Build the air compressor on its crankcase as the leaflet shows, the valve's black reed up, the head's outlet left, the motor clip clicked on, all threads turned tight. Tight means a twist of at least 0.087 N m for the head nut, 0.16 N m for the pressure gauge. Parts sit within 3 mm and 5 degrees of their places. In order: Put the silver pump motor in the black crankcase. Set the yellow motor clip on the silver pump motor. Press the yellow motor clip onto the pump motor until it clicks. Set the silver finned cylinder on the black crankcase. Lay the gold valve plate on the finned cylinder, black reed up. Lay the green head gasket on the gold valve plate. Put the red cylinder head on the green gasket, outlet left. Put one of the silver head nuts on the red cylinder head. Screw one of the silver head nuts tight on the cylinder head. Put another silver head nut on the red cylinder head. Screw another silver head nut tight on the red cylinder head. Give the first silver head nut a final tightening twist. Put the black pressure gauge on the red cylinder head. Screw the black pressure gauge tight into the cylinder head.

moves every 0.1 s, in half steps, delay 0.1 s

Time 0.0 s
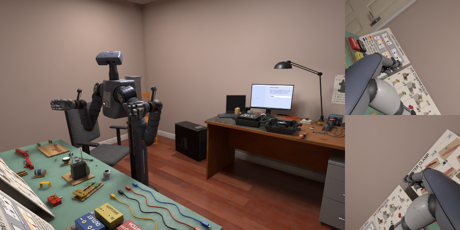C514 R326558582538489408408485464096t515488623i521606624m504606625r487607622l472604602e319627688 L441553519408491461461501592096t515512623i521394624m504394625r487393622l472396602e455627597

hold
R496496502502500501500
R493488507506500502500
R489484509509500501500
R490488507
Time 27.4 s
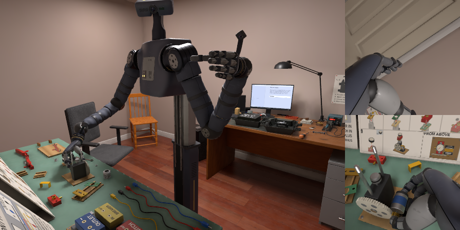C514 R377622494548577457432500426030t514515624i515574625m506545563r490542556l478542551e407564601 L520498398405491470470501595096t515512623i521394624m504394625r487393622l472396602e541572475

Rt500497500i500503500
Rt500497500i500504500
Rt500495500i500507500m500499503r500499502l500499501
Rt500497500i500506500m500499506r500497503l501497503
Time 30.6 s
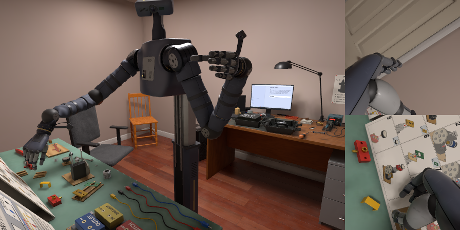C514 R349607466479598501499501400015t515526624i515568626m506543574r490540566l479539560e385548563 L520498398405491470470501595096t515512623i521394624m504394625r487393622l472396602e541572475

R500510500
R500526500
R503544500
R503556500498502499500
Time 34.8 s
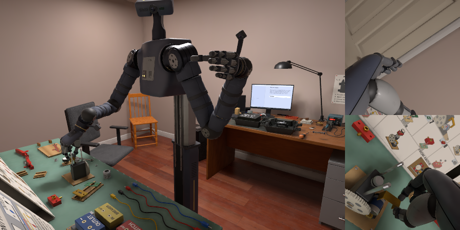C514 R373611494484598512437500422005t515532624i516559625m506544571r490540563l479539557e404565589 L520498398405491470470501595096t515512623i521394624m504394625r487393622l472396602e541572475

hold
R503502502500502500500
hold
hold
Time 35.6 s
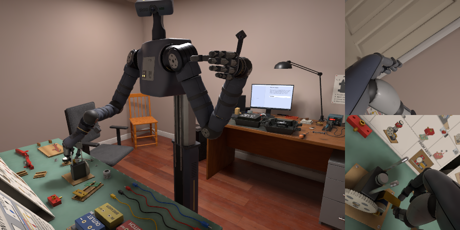C514 R374614496488598513431501428005t515532624i516559625m506544571r490540563l479539557e407567588 L520498398405491470470501595096t515512623i521394624m504394625r487393622l472396602e541572475

R500516500
R500514500
R501510498
R503506500
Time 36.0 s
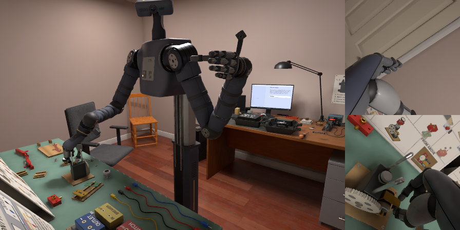C514 R374617496489599511431501428005t515532624i516559625m506544571r490540563l479539557e408568588 L520498398405491470470501595096t515512623i521394624m504394625r487393622l472396602e541572475

R504504498
hold
R501502498
hold
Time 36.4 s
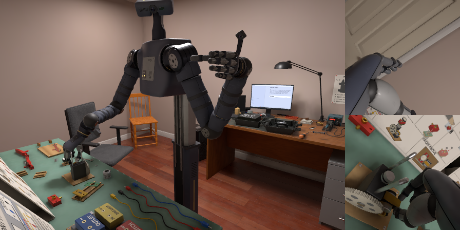C514 R374618495489599511431501428005t515532624i516559625m506544571r490540563l479539557e408568588 L520498398405491470470501595096t515512623i521394624m504394625r487393622l472396602e541572475

hold
hold
Rt501502500i500499500
Rt501500500i500499500
Rt500498500i500501500
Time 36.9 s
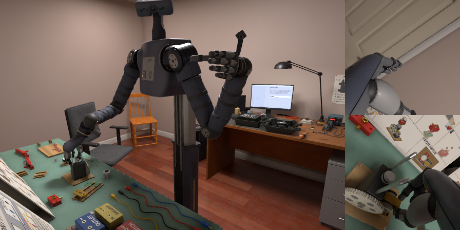C514 R374618495489599511431501428005t515531624i516560625m506544571r490540563l479539557e409568588 L520498398405491470470501595096t515512623i521394624m504394625r487393622l472396602e541572475

Rt500497500i500503500
Rt500497500i500504500
Rt500499500m500500501
Ri499503500m500500502r500500502l500500501
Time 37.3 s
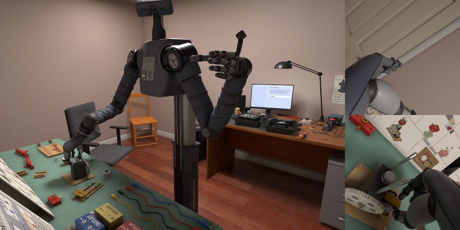C514 R374618495489599511431501428009t514529624i516562625m506544571r490540563l479539557e409568588 L520498398405491470470501595096t515512623i521394624m504394625r487393622l472396602e541572475

Rl500500502
R500494500m500500502r500500502
R500484500
R504480498496500495500t501506500i501495500
R509486494488498489500
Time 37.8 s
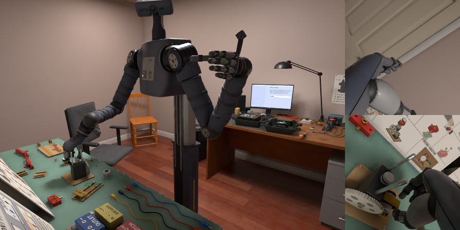C514 R375616495489599511431501428011t514528624i515565625m506544574r490540565l478539559e408568588 L520498398405491470470501595096t515512623i521394624m504394625r487393622l472396602e541572475

R511494491483496486500t500505500i500495500l501500501
R509498491486496485500t500505500i500495500
R506502495491496491500t500504500i501495500
R502510497495498497500t500505500i501494500
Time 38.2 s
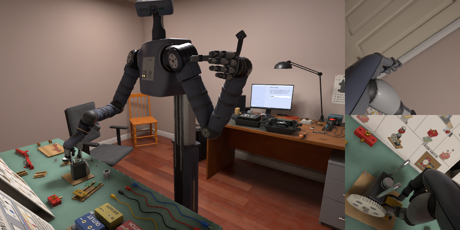C514 R377615493497600503432500427002t515534624i516560626m506544574r490540566l479539559e408567590 L520498398405491470470501595096t515512623i521394624m504394625r487393622l472396602e541572475

R501516498t500505500i501494500
R500516500t500505500
R502520501t500504499i500496499
R502526501t501509497i501491497m500500498r500500499l500500499
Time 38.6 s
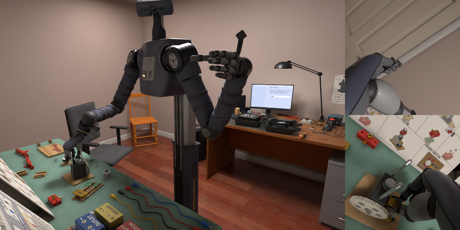C514 R377616493500600499433499426000t515539625i517553626m506544574r490540566l479539560e408567591 L520498398405491470470501595096t515512623i521394624m504394625r487393622l472396602e541572475

R500528503t501513495i502487495m500500497r500500497l500500497
Rt502514495i502487495m500500497
R499522502m500500497r500500497l501500497
R499516502m500500497r500500497e496498499 L495500497
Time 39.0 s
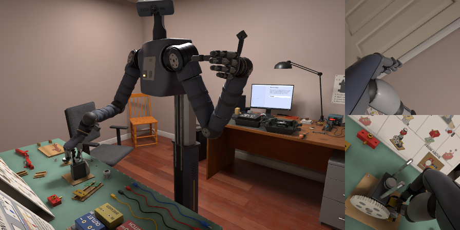C514 R378616492499600499433499426000t514539625i517551626m506544571r491540563l479539557e409568590 L521498399405491470470501595096t515512623i521394624m504394625r487393622l472396602e541572475

R499506502m500500497l500500498
R499496502m500500497r499500497l500500498
R500486503
R500480503m500500497r500501497l500501498
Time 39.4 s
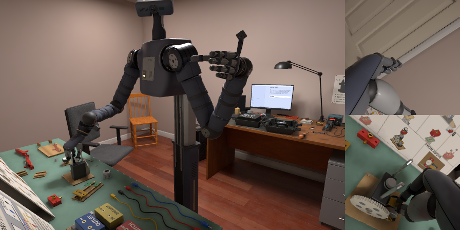C514 R377616492500600500433500426000t514540625i517551626m506544568r490540560l479539555e408567591 L520498398405491470470501595096t515512623i521394624m504394625r487393622l472396602e541572475

R500482503m500500497r500501498l500501498 L502500501
Rr500501498l500501498 L500500500
Rm500501498r500501499
R498502499r500501499l500501499
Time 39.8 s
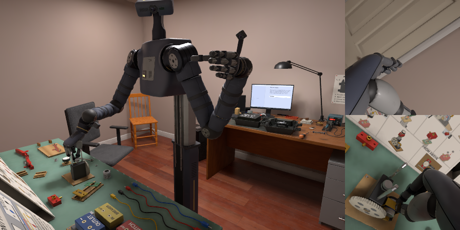C514 R378613493500600500433500426000t514541624i517550625m506544564r490541557l479540552e407567591 L520498398405491470470501595096t515512623i521394624m504394625r487393622l472396602e541572475

Rr500501499l500501499
R499496502t502510497i502491497r499501500l500501500
R498490503t501502499i500500499m500499505r500499502l500500503
R493480507t501491500i499510500m500499509r500499505l501498506
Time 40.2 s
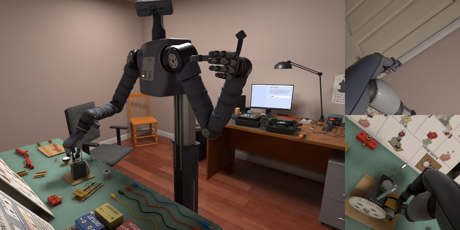C514 R377613493500600500433500426000t514541624i517550625m506545563r490542556l478542551e407566591 L520498398405491470470501595096t515512623i521394624m504394625r487393622l472396602e541572475

R487468511t501488500i498517501m500501508r500499508l501498506
R485462514m500500506r500499507
R485462514i499507500m500500502l500499503
R486466512m500499501
